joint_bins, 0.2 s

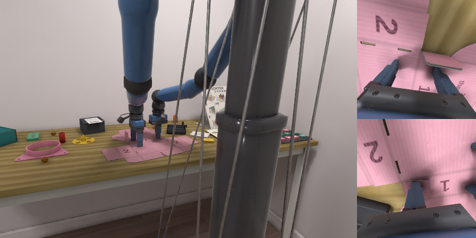R joints -17 28 47 0 -75 17, 556 -69 801, 1 0 -100, 0 100 0, 0. L joints -18 24 51 0 -76 -72, 536 65 795, 0 0 -100, 100 0 0, 84. Torso joints 782. Base. Camera -452 419 1194, 82 -51 -25, -52 -86 3

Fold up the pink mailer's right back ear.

125 105 171 128 108 131 0 128 127 130 128 127 128 229 128 128 128 128
